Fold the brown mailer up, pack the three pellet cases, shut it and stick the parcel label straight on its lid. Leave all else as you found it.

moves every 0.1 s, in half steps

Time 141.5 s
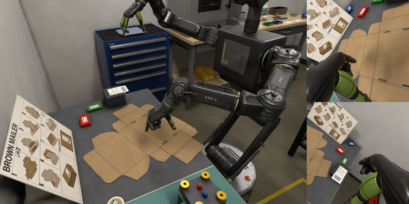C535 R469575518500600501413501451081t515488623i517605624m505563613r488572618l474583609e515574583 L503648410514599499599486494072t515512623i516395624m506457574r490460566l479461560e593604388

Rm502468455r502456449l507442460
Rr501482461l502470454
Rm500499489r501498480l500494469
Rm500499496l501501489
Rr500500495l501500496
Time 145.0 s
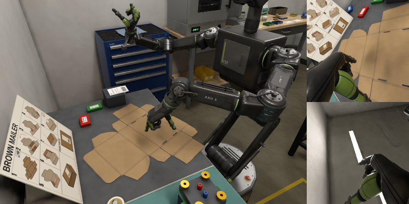C535 R457547511448422464582467454072t515488623i515605624m506543574r490540566l479539560e517618584 L503648410514599499599486494072t515512623i516395624m506457574r490460566l479461560e593604388

R432564535469442400500
R438576527465440403500
R445588520464440405500
R451600512462440406500
R458610507458440407500e527534513
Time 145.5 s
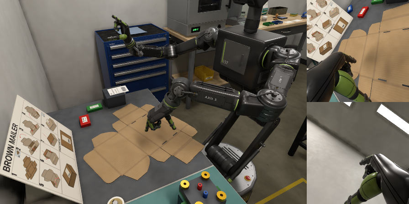C535 R440573517424470442527405513072t515488623i515605624m506543574r490540566l479539560e524629587 L503648410514599499599486494072t515512623i516395624m506457574r490460566l479461560e593604388

R464620495458442407500e527528513
R467636480459444402500e524528505
R470658453464446397500e517530492
R477670417484452403500e503528473
R489660388508458423500e484520454
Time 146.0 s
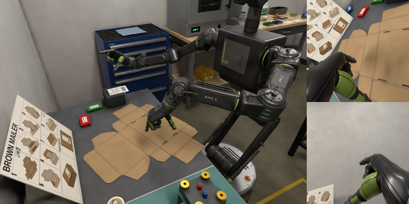C535 R432616503452511413434430528072t515488623i515605624m506543574r490540566l479539560e529637587 L503648410514599499599486494072t515512623i516395624m506457574r490460566l479461560e593604388

R500636373529464445500e469508441
R508614372546466464500e459496431
R515596376555464480500 L504496499
R516586392559466488500
R523572405560464494500
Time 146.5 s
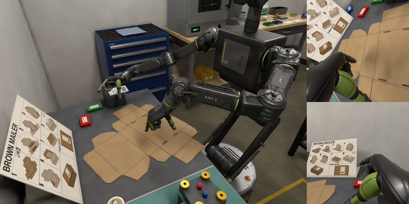C535 R437647471489557419416451477072t515488623i515605624m506543574r490540566l479539560e519636569 L503648410514599499599486494072t515512623i516395624m506457574r490460566l479461560e593604388

R525560423559466498500
R525546442557468498500e464452436
R524536458555472499500e467448439
R519524474551474502500e474450442
R516516487547476502500e478454445
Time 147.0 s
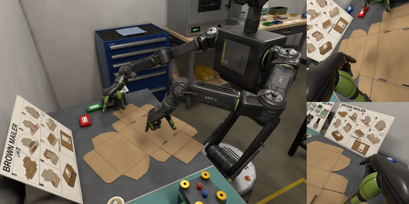C535 R443660460507590456428474435072t515488623i515605624m506543574r490540566l479539560e510624553 L503648410514599499599486494072t515512623i516395624m506457574r490460566l479461560e593604388

R512508498545480501500e483454448
R509500506541482502500e486456452
R506492511537484502500e489456455
R503488516535488503500e489456459
R503484516531490502500
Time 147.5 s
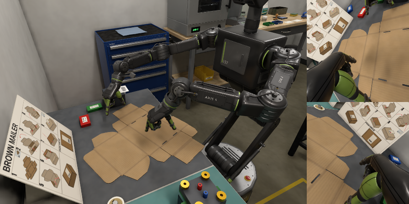C535 R444660464510599492439500421072t515488623i515605624m506543574r490540566l479539560e507612542 L503648410514599499599486494072t515512623i516395624m506457574r490460566l479461560e593604387

R502482518527492501500
R502482518523494501500
R501484516519496502500
R501486512515496501500
R502486510510496500500
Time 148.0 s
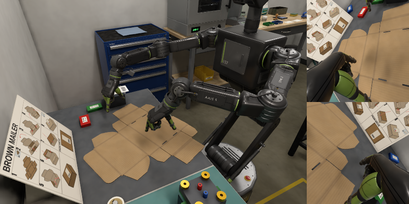C535 R443656469509599510443514419072t515488623i515605624m506543574r490540566l479539560e506606537 L503648410514599499599486494072t515512623i516395624m506457574r490460566l479461560e593604387

R502490508506498501500
R503494504504500501500
hold
hold
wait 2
R506496501
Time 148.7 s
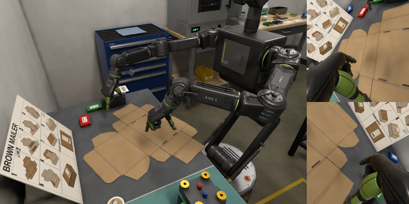C535 R443656470509599513443516419072t515488623i515605624m506543574r490540566l479539560e506605536 L503648410514599499599486494072t515512623i516395624m506457574r490460566l479461560e593604387

hold
R505496503
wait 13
R504498501
hold
hold
hold
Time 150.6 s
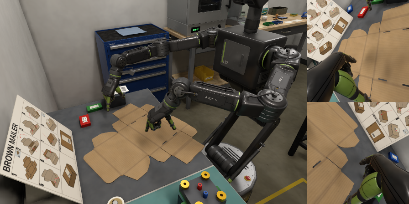C535 R444655470509599513443516419072t515488623i515605624m506543574r490540566l479539560e506605537 L503648410514599499599486494072t515512623i516395624m506457574r490460566l479461560e593604387

hold
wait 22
R504502501t500502501i500498501 L502504502
R504508501t500505501i500496501 L502510500
R502510502i500491503r500500499 L502514500
R502510502t500505501i500495501 L500512500
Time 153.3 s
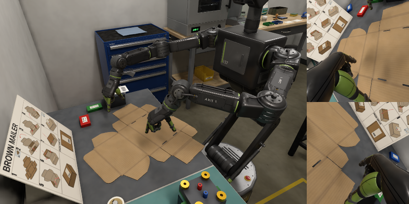C535 R443657470509599513443516419065t515492624i515600626m506543574r490540566l479539560e506606536 L503650409514599499599486494072t515512623i516395624m506457574r490460566l479461560e593605388

R504510499t500507502i500493502 L502512502
R504510499t500514503i500486502m500500497r500500497l500501498 L502512502
R504510501t500502500i500502499m500501500r500500501l501500500 L502514500
R504510501i500505498r500500501l500500501 L502514500
R502510502i500505498m500500502l500500501 L502512502
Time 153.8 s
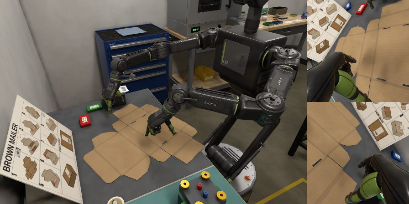C535 R444661469509599513443516419057t515498625i515596626m506544574r490540566l479539560e506607536 L502655409514599499599486494072t515512623i516395624m506457574r490460566l479461560e593607388

R502510502t500499499i500499499 L502512502
R502510502t500502500i500496500 L502512502
R504510501t500504500i500496500 L502514500
R504510501i500496498 L502514500
R502510502t500505499i500496497 L502514502
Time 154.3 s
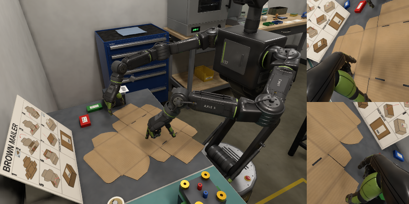C535 R444664469509599513443516419050t516501625i515589625m506543574r490540566l478539559e507609535 L502659409514599499599486494072t515512623i516395624m506457574r490460566l479461560e593609388

R502510502498500500500t500504498i500495493 L500512502
R504510501t500504497i500496492 L502512500
R504510501t500505493i500496493 L502512500
R504510501t499504493i500496492 L502512500
R502510502t499503494 L502514502
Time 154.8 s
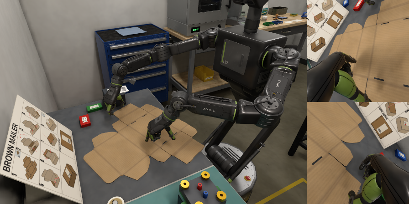C535 R444668469509599512443515419038t515509617i515581613m506543574r490540566l478539559e507611535 L502663409514599499599486494072t515512623i516395624m506457574r490460566l479461560e593611389

R502510502t500505491i501496493 L502514502
R504510499t500505492 L502512502
R504510499t501505493i501495497 L502512500
R504510501t501504496 L502512500
R504510501t501504498i500497500 L502512502
